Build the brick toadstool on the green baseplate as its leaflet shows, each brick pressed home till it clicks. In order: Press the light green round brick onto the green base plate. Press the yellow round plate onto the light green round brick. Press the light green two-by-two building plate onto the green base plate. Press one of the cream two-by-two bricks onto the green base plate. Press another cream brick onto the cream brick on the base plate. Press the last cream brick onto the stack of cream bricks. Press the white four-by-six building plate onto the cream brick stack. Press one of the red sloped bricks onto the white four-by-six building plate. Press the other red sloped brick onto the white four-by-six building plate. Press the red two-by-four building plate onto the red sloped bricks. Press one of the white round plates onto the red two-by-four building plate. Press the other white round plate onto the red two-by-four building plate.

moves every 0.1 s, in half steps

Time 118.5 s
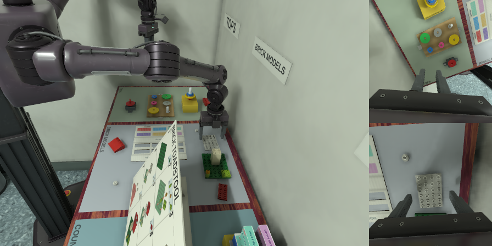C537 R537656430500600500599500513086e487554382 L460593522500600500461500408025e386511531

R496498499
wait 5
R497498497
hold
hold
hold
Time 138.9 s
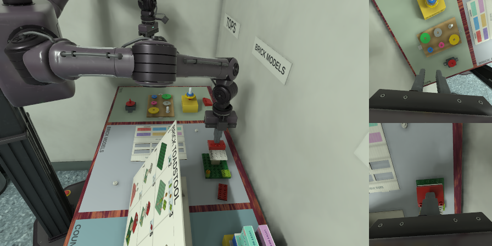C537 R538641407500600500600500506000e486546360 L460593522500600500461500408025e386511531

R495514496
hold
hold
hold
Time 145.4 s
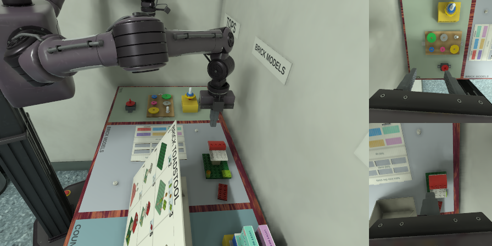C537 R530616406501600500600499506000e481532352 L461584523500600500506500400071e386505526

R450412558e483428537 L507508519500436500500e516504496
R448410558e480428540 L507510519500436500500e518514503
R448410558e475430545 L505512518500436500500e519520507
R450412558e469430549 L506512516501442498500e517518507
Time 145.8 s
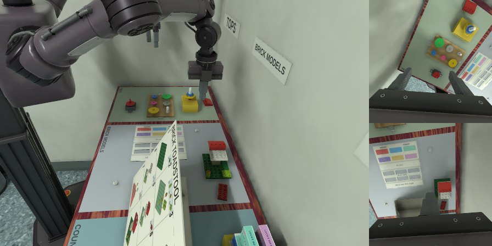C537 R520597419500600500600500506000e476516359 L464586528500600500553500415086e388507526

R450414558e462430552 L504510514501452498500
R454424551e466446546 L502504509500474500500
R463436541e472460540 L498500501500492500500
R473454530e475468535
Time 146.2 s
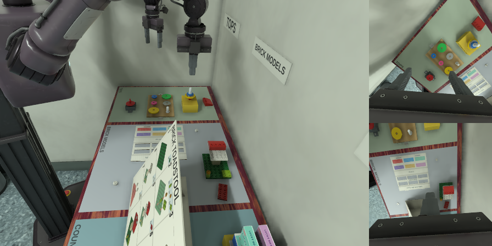C537 R511582429500600499600500506000e467503368 L464588530500600500571500430086e389509527

R479470521e484478527
R489484509e495492517
Re499500510 L499500498
R499500498
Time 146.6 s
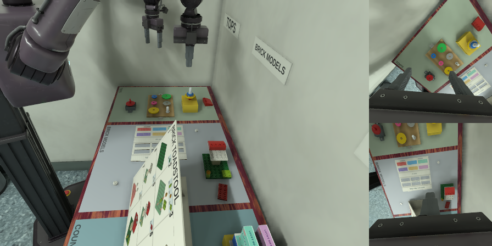C537 R508576433500600499600500506000e465500370 L464588530500600500571500430086e389509527

hold
hold
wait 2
R497500497 L497498497
hold
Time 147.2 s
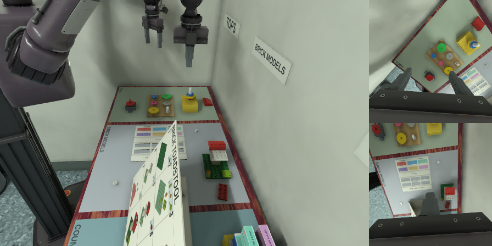C537 R508576433500600500600500506000e465500370 L464588530500600500571500430086e389509527

hold
hold
B500500498
B501498491
B501497481
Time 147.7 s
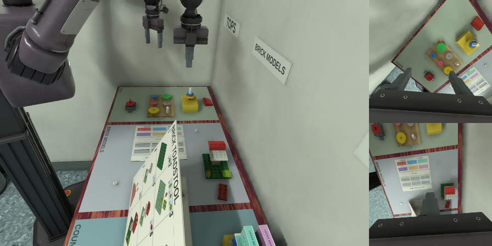C537 R508576432500600499600500505000e464500369 L466588529500600500570500429086e390509527

B502495471
B502493462
B503492453
B503491446
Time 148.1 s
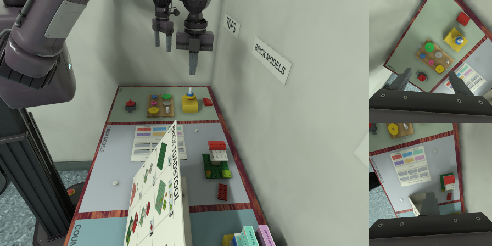C537 R511576417500600499600500496000e461500357 L477588518500600500563500423086e405509522

B504489439
B504488433
L498498496 B504488428
B504487425
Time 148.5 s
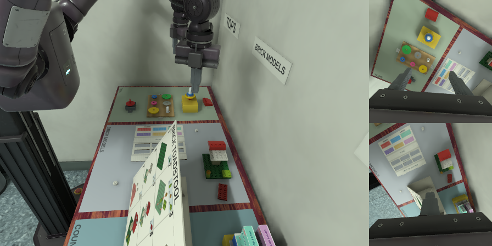C537 R511576382500600500596500474000e450500336 L502588487500600500545500410086e429509509

B504486423
B504486422
B504486422
B504487423
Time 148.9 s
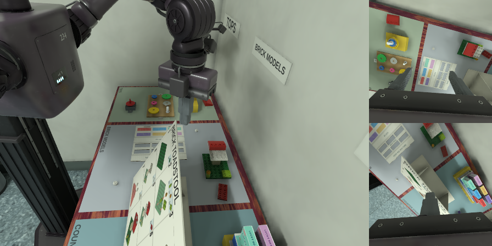C537 R503576344500600500587500451000e433500314 L519588448500600500522500402086e454509487

B504487426
B504488430
B504489435
B503490441
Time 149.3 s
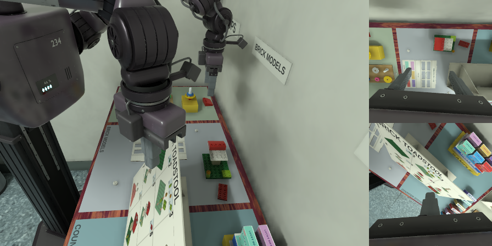C537 R488576312500600500575500433000e413500299 L526588411500600500500500400086e472509463

B503491449
B503493457
B502494465
B501496474
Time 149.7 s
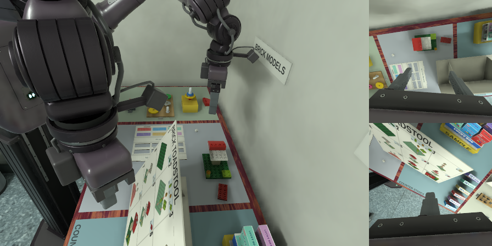C537 R475576294500600500565500424000e399500291 L526588387500600500486500401086e480509446

B501497485
B501499494
hold
hold
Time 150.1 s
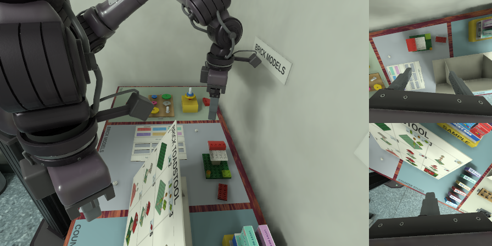C537 R472576291500600500562500422000e396500290 L526588382500600500483500401086e481509442

hold
hold
hold
E502500
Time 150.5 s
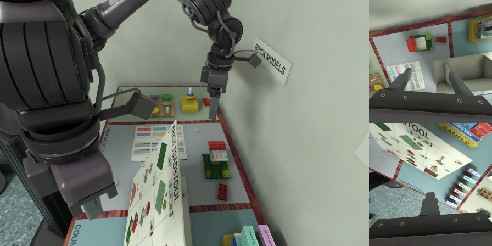C537 R472576292500600500563500422000e396500290 L526588382500600500483500401086e481509443

E517499
E546496
E580493
E608490
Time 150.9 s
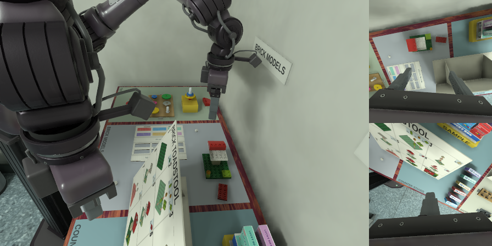C537 R472576291500600500563500422000e396500290 L526588382500600500483500401086e481509443

E624488
E623488
E607490
E576493
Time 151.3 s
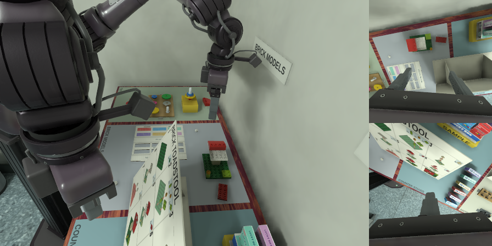C537 R472576291500600500563500422000e396500290 L526588382500600500483500401086e481509443

hold
hold
hold
hold
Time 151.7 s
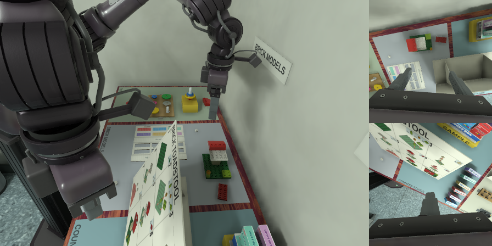C537 R472576291500600500563500422000e396500290 L526588382500600500483500401086e481509443

hold
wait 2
L498468502
L499450504500498500500e479470480
L506498515500496500500e490488496
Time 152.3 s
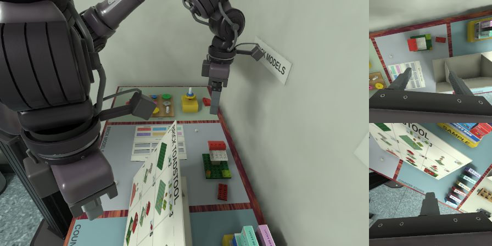C537 R472576292500600500563500422000e396500290 L526582382500600500484500401086e479506441

L513564532500492500500e521530520
L526596557500490500500
L531596574500492500500
L525592585500492500500
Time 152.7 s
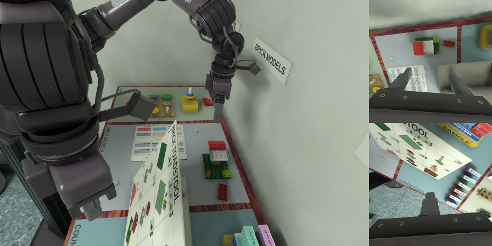C537 R472576291500600500563500422000e396500290 L532600393500600500490500401086e483514450

L512586589500492500500e518566566
L502580591498492498500e509566574
L497578597500492498500e498566575
L495574598500492500500e493566570
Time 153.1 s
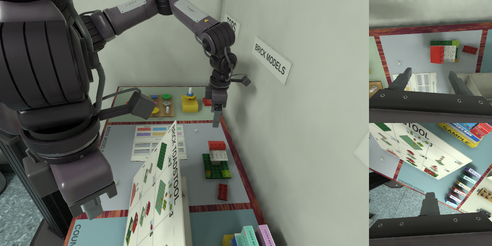C537 R472576292500600500563500422000e396500290 L534617411500600500495500400086e485528467

L494572602500492500500e483562570
L495566607500492500500e476556565
L495560607500490500500e473552556
L497554609500490498500e470548552
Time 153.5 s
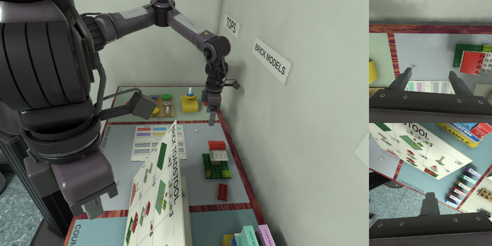C537 R472576292500600500563500422000e396500290 L533634437499600499503499400086e479541482

L500548613502492498500e466540547
L502544618502492500500e470538538
L504538618500492500500
L510528619500492500500
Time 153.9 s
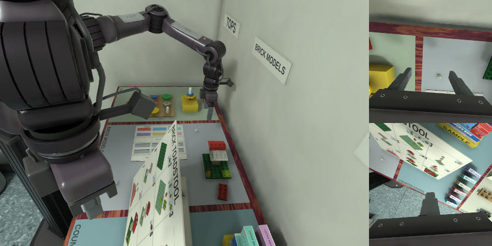C537 R472576292500600500563500422000e396500290 L534644460500600500509500400086e471550492

L516516620500492498500
L515506622500490498500
L515498624502490500500
L511492623502492500500
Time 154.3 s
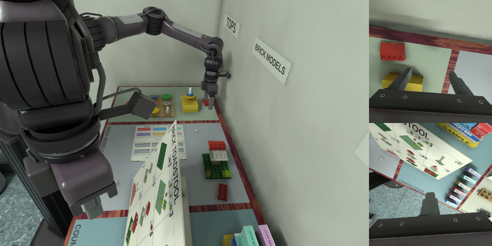C537 R472576292500600500563500422000e396500290 L538647491500600500516500401086e468552495

L508488619500492498500
L500496601500492498500
L496510576502494498500
L496526540502496500500
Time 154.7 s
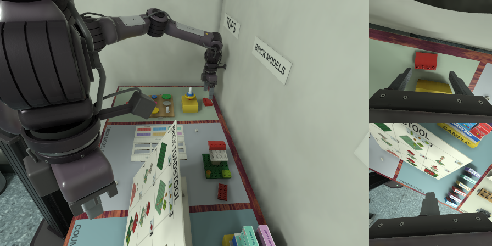C537 R472576292500600500563500422000e396500290 L539648514500600499522499402086e471553492

L496534512
L496522497
hold
L496496499
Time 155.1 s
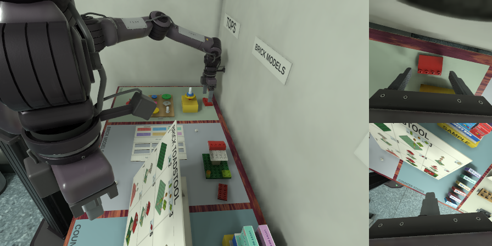C537 R472576292500600500563500422000e396500290 L539653515500600500522500402086e473555490

hold
L498500498500500500493
L500512500500502500500e512516486
L500524502500504500500e515526484
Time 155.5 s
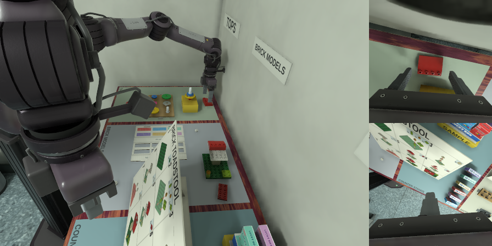C537 R472576292500600500563500422000e396500290 L539654515500600500522500402086e474556489

L498532502e515524482
L498528498e513518484
L496518497e510514487
L494510499e507510491
